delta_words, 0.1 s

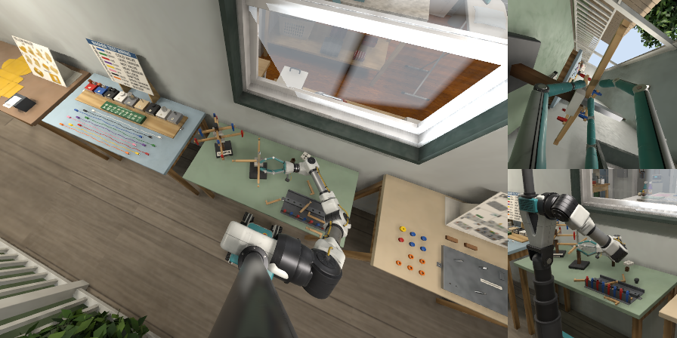R 46 1002 428, -100 0 4, 0 -100 2, 36, tips 0 -22 199, 19 11 199, -26 11 201. Base. Camera 1179, 0 92 38, 100 0 0

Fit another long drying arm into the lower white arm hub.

R right 22 up 5 near 20 tipaway 4 cw 5 tipright 9 open 12t500493500i506503500m496503499 B500500500
